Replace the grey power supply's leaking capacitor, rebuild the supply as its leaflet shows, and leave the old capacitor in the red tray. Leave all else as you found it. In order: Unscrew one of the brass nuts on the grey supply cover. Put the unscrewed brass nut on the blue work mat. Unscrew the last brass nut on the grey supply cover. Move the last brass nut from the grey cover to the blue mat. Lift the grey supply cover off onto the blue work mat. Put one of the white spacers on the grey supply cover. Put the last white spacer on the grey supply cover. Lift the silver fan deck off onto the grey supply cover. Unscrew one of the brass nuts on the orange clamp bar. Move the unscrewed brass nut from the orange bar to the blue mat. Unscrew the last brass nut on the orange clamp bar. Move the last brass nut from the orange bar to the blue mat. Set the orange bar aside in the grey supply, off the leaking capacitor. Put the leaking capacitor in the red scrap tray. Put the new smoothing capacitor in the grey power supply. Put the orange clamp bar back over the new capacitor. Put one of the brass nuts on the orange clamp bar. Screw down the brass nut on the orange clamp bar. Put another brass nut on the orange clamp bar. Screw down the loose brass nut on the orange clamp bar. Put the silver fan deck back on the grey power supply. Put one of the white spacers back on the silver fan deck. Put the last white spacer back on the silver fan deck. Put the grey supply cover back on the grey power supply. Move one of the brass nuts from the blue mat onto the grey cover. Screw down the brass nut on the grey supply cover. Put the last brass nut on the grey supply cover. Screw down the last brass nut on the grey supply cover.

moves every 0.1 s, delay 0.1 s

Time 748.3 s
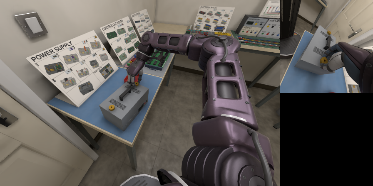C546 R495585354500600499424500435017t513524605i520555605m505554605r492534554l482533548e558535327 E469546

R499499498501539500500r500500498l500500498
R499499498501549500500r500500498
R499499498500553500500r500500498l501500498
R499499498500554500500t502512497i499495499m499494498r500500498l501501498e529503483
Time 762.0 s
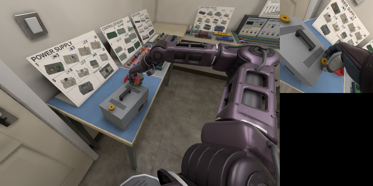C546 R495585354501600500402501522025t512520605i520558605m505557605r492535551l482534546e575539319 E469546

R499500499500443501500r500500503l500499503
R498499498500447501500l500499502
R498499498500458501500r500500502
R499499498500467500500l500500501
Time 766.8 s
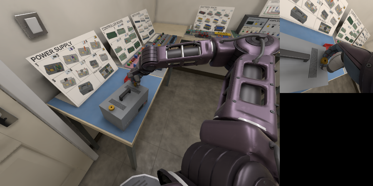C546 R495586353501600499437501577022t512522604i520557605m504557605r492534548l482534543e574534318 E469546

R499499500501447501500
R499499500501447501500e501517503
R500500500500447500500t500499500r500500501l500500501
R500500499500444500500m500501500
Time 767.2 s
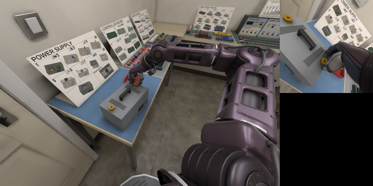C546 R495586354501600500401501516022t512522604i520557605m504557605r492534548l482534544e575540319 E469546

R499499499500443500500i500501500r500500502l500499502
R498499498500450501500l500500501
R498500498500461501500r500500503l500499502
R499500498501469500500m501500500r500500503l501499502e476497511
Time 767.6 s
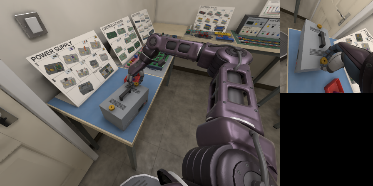C546 R495586353500600499412500452024t512521604i520558605m504557605r492534550l482533545e565542325 E469546

R499500498500471500500r500500503l501499502e475486508
R499499499500479500500e478479505
R499499499501489500500r500500502l500500501
R500499499r500500501
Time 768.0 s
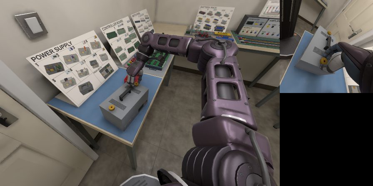C546 R495586353500600500430499429024t513521604i520558605m505557605r492534553l482532547e557536327 E469546

hold
Rl500500501
Rt500504500i499495500m500496500r500500502l500500502
R500500499500501500500
R500500499500502500500t500499500m500496500
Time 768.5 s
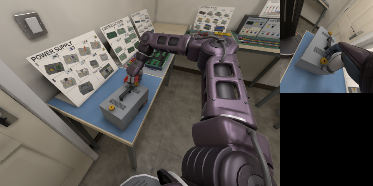C546 R495586354500600500431500428023t512521604i520557605m505557605r492534554l482532549e557536327 E469546

Ri500499500m500495500
R500499499500501500500t501505499i500498499m500499499
R500500499500501500500t501511498i500495499m500497499r500500498l500501498
R500500499500504500500t501514497i499494498m500496497l501500498
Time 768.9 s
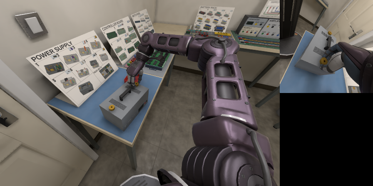C546 R495586354500600500429500430020t512522604i520554605m505554605r492534556l482532550e557536327 E469546

R500499499500515500500t501509498i499495499m500495498r500500497l501501498
R499499499500527499500t501509498i499494498l501501498
R500499499500540500500t502510498r500500498l501500498
R500500498500549500500r500500498l500500498
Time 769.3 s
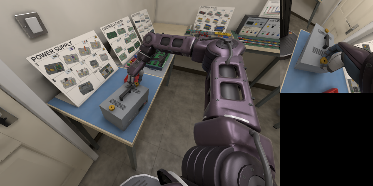C546 R495586354501600500414500449018t512523604i520553605m506554605r492534553l483534547e565536324 E469546

R500500498500554500500
R500499499500554500500t502511497m499493498r500500498l500500498
R499499499500551501500t503512496i499493498m499492497r500500498
R499500498500549501500t503513496r500500498l500501498e511496491
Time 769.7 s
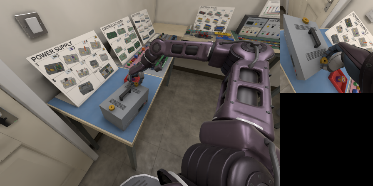C546 R495586354501600500402501518017t512524604i520553605m505554605r492534550l482533545e575535318 E469546

R499500498500549500500r500501498e505505498
R499499499500551500500i498493498
R500499499500553500500l500501499
R499499499500555500500
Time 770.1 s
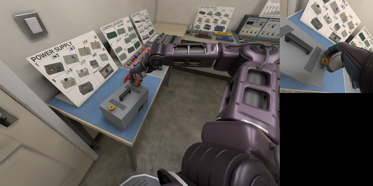C546 R495586353500600499434500575017t512524604i520553605m505554605r492534548l482534543e574535318 E469546

R499499499500555499500r499501499e463479515
R499500498500555499500e452463512
R499499498500556499500e443452506
R500499499500555499500e437450499
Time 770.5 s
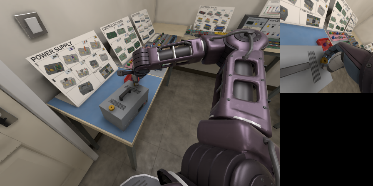C546 R494586353499600499502501600017t512524604i520553605m505554605r491535548l482535543e557522323 E469546

R500499499500541499500e450463496
R500498498501520499500
R500499498500506499500
hold
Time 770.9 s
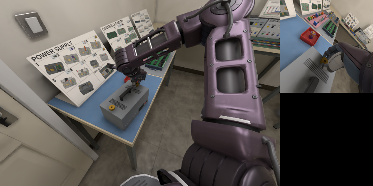C546 R495586354499600501546500589017t512524604i520553605m505554605r491535547l482535543e545513322 E469546

hold
hold
R500499498500498500500t503511497m500493498r500501499
R500499498500493500500t501505499i499497499m500497499e505496497
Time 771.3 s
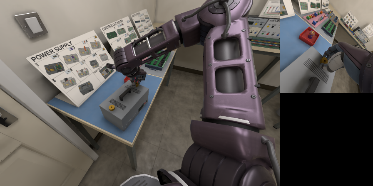C546 R495586354500600500546500589017t512524604i520553605m505554605r491535547l482535543e545513322 E469546

R500499499500475500500t500499500i500501500m500501500r500499500
R499499498500455500500t499498500i500503500m500503500r500499500
R499500498500444500500t499498500e562537497
R500500498500442500500e564555497
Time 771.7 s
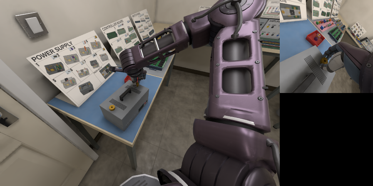C546 R495586354500600500506500600021t512522604i520556605m505556605r491535547l482535543e559518320 E469546

R501500500500441500500e556561494
R501499500501442500500
R500499499501444501500i500501500m500501500r500500501l500500501
R499499499501447501500r500500503l500499503
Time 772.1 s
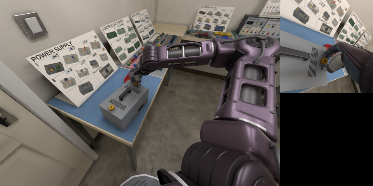C546 R495586353501600499433501574023t512521604i520557605m505557605r491535547l482535543e576535317 E469546

R499499500500448500500i500501500e503517502
R500500501500447500500t501499500l500500503
R500500500500445500500r500499504l500500503
R499499499500443501500r500499504l500500501
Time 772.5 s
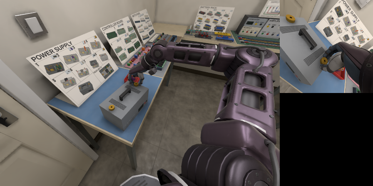C546 R495586354501600499401501513024t512521604i520558605m505558605r491535550l481534546e574540320 E469546

R498499498500447501500r500499504l501498503
R498500498500458501500
R499500498501467500500r500500502
R499500498501471500500l500500501e476491509
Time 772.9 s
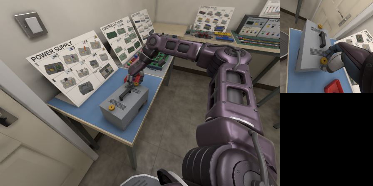C546 R495586354500600499413500450025t513520604i520558605m505558605r491533555l482533549e563542326 E469546

R499499499500476500500e476479506
R499499499500486500500
R500499499
hold
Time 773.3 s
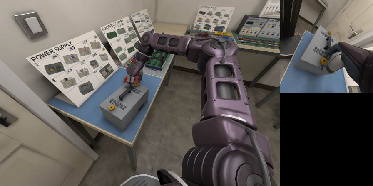C546 R495586353499600499430499428025t513520604i520558605m505558605r491534556l482533550e557537328 E469546

hold
R500499499501501499500t500503500i500497500m500496500
Rt500504500i500495500m500495500
R499500499500502500500t500504500m500495500
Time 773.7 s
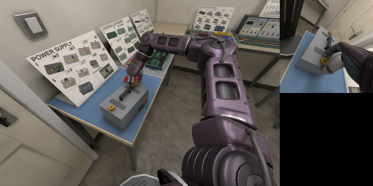C546 R495586354500600500430500428024t513521604i520557605m505558605r491534556l482533550e557537328 E469546

Rt500499500i500495500m500495500
R500500499500502500500t500504499i500498499m500498499
R500500499500503500500t501510498i499496499m500496498r500500498l501500498
R500500499500513500500t501516496i499495498m500495497e511497495
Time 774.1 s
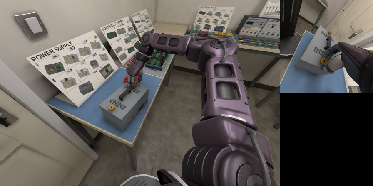C546 R495586354500600500428500430019t513522604i520554605m505554606r491534556l482533550e558537327 E469546

R500499499500525500500t501514496r500500497
R500499498500539500500t501515496i499493498m500493498l501500498
R500499499500549500500t502513496r500500498
R499499499501553500500m500492497r500500498l500500498
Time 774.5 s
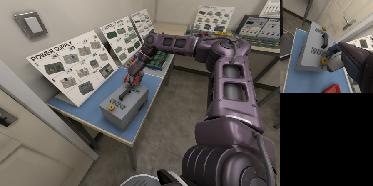C546 R495586354500600500407500463017t512524604i520554605m505554605r492533553l483533547e568536322 E469546

R499499499500554500500t503513496r500500498l500500498
R499499499500551501500
R499499498500549501500r500500498l500501498e511500492
R499500498500549500500e506508498
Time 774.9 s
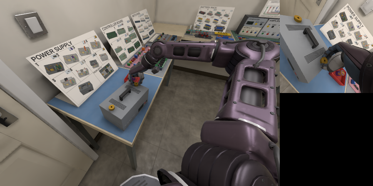C546 R495586354500600500405500532017t512524604i520553605m505554605r492533551l482533545e576534317 E469546

R499500499500551500500
R499499499500553500500t504513496r500501498l500501499
R499499499500555500500
R499499499500555500500e466481515
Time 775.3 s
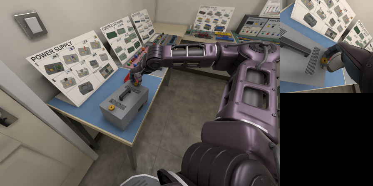C546 R495586353500600500447500585017t512525604i520553605m505554605r492534549l482534544e572533320 E469546

R499500499500555499500e454467513
R499500499500555499500e444455508
R499499499500556499500e436449500
R500498499500543499500e448461496
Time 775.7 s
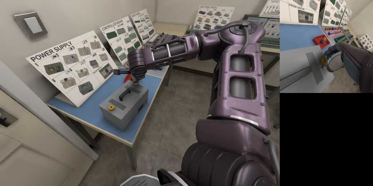C546 R495586353499600500519500598017t512525604i520553605m505554605r492534548l482535543e552518323 E469546

R500498499500523499500t505513497i498493498r500501499
R500499499
hold
hold
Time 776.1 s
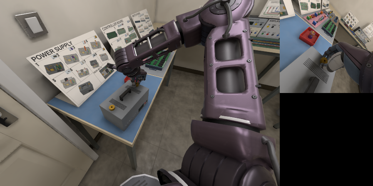C546 R495586354499600500546500589017t514524604i520554605m505553605r492535547l482535543e545513322 E469546

R499499499500498499500t502510497i499495498m500495498r500501500e499497498
R499499499500493499500t500503499i500498499m500499499r500501500e503495497
R499499499500474500500t500499500i500501500m500501500r500499500
R499500499500456500500t500497500i500503500m500503500r500499500
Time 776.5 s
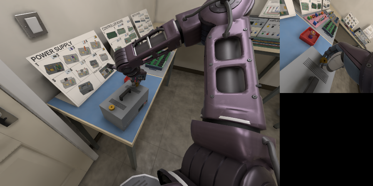C546 R495586354500600500540500592018t514523604i520554605m505554605r492536547l482535543e548512321 E469546

R499500498500444500500t500497500i500503500m500503500e562535496
R500500498500441500500m500502500e565554496
R501500499500442500500e556560494
R501499500501443500500
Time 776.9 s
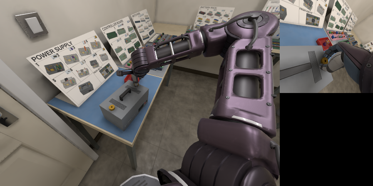C546 R494586353500600499466501594024t514520604i520557605m505558605r492535547l482535543e570529319 E469546

R500499500501444501500t499500500r500500502l500499503
R499499500500447501500r500499505
R499499500500448500500m500501500r500499504l501498503e503518502
R500500500500448500500l500499504
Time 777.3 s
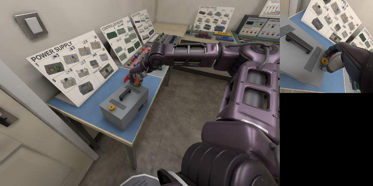C546 R495586354500600499411501546025t513520604i520558605m505558605r492534550l482534546e576538318 E469546

R500501499500445500500r500500502
R499500499500442501500
R498499498500448501500r500500502
R498499498500458501500r500500502l501500501
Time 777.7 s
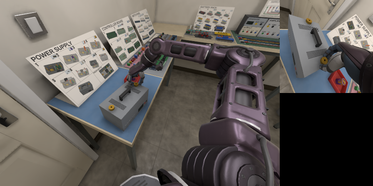C546 R495586354501600499403500474025t513520604i520558605m505559605r492534553l482533549e567541324 E469546

R499499498501467501500
R499500498501471500500e476490509
R500500499500476500500r500500501e476478506
R500499500500486499500
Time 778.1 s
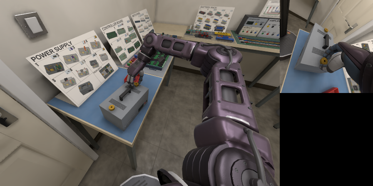C546 R495586353500600500425499434025t513520604i520558605m505559605r492534555l482533550e558538327 E469546

hold
hold
hold
hold
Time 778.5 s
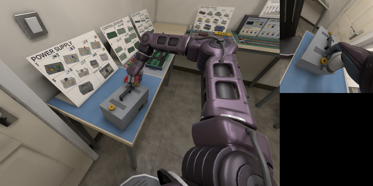C546 R495586354500600499430500428025t513520604i520558605m505559605r492533555l482533550e556536328 E469546

R499499498501501500500t499505500i500495500m500495500
hold
R500499499500502500500t500505500m500495500
Rt500499500i499500500m500494500
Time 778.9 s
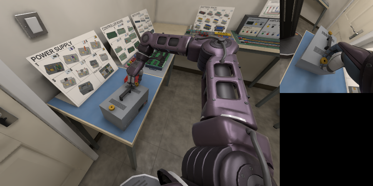C546 R495586354500600500430500429020t512522605i520555605m505555606r492533555l482533550e557536327 E469546

R499500499500502500500t501504499i499498499m500498499
R499500499500503500500t501510498i499495499m500496498r500501499l500500499
R500500499500513500500t501516496i499492498m500494497r500500497l500500498
R500499499500525500500t501514496i500494498m500495497
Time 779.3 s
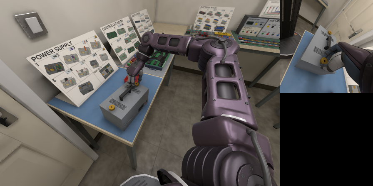C546 R495586354500600500427500432018t512523605i520554605m505554605r492534555l482533549e559536327 E469546

R500499499501539500500i499493498m500494498l501500498e532497485
R500499499501548500500t502513496i499493498r500500498l501500498
R500499498500553500500m499493497r500500498
R499499499500554501500t502514496i499491498m499491497r500500498l500500498
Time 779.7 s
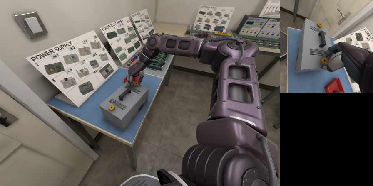C546 R495586354501600501402501480017t512525604i520554605m506554606r492534552l483533547e571535321 E469546

R499499499500552501500r499500498l500500498
R499499498500549501500m500492497r499500498e513500491
R499500498499549500500r500500498l500501498e506509498
R499500499500551500500
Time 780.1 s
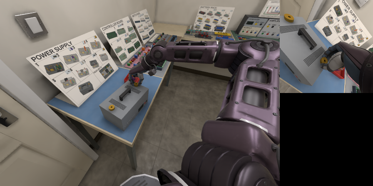C546 R495586353500600500412500547016t511524604i521553606m505554606r492533549l482533545e577535317 E469546

R499499499500553500500
R499499499500555500500t503514496r500501499l500501499
R499499499500555500500e465481515
R499500499500555499500e454466513
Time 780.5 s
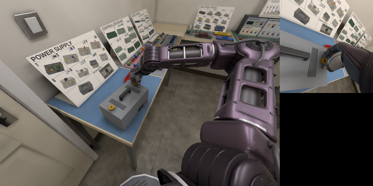C546 R495586353499600499464500593017t511524604i521553606m505554606r492534548l482534543e568531321 E469546

R499500499500555499500e444455508
R500499499500556498500t504514496r499501499l500501500e436449501
R500498499500543498500e447461496
R500498499500523499500
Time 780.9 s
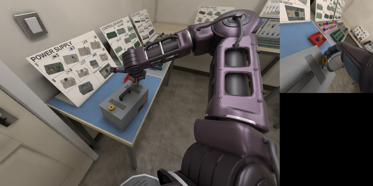C546 R495586354499600500527500596016t511524604i521553606m505554605r492534548l482535543e552518323 E469546

hold
R500499499500502499500
R499499499500501499500
hold
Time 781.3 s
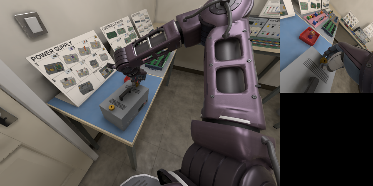C546 R495586354500600500546500589017t513524605i521553606m505553605r491535547l482535543e545513322 E469546

Rt502510497i498495498m500495498r500501500
R499499498500498500500t501503499i500498499m500498499r500501500e500496498
R499499498500491500500t500499500i500501500m500501500r500499500e505495496
R499499499500472500500t500497500i500503500m500503500r500499500
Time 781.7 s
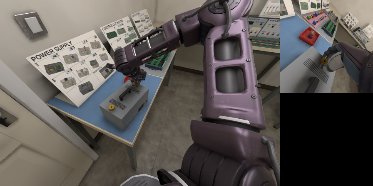C546 R495586354500600500542500591019t513523604i521554605m505555606r491536547l482535543e545512321 E469546

R499500498500453500500t500496500i500504500m500504500e547517496
R500500498500443500500e563539497
R500500498500442500500e564554496
R501500500500442500500e555558493
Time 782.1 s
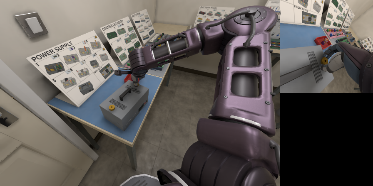C546 R494586353500600499475501597026t513520604i521558605m505558606r491535547l482535543e565524320 E469546

R501499500501442500500i500502500r500500501l500500501
R501499500501445501500t500501500i499501500r500499503l500499503
R500499500500448501500l501498504
R499500500500450501500r500499505l500499503
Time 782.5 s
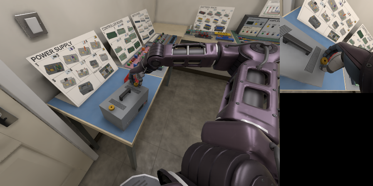C546 R495586353501600499415501553026t513520604i520559605m505558606r492534550l482534546e576536317 E469546

R499500500501450500500i500499500
R499500499501447500500l500500501
R499499499500444500500r500500502l500500501e474503517
R499499499500445501500r500500502l500500501
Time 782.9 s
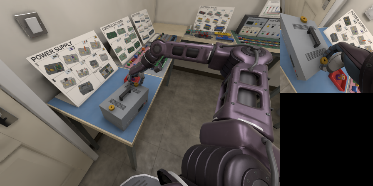C546 R495586354501600500401501486025t513520604i520558605m505558606r492533553l482534547e571539321 E469546

R498499499500451501500l500500501
R499500498500458500500e467498515
R499500498500466500500l501500501e470489510
R499499499501481500500
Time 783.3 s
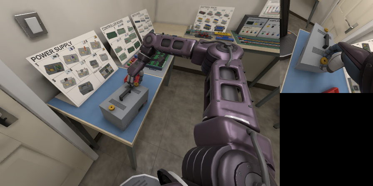C546 R495586353500600499426500433025t513520604i520558605m505558606r492533555l482534549e558537327 E469546

hold
Rl500499501
hold
Rt500503500i500496500m500496500
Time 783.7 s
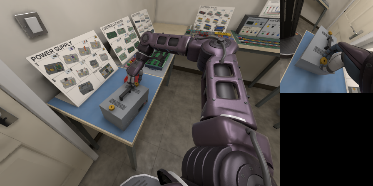C546 R495586354500600500430500428025t513520604i520558605m505558606r492533555l482533550e557536328 E469546

Rt500505500i500494500m500494500
R500500498500501500500
Rt500499500i500494500m500494500
R500500499500502500500t500504499i499497499m500498499
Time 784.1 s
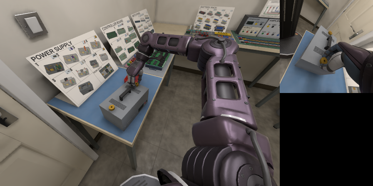C546 R495586354500600500430500429019t513522605i520554606m505554606r492533555l482533550e557536327 E469546

R500500499t501515496i498493498m500493497r500501499l501500499
R500500499500502500500t503526490i498489495m499489494r500500497l501500498
R500500499500511500500t503529488i498486494m499487493
R500500499500523500500i498485495m499486494r500500498l501500498
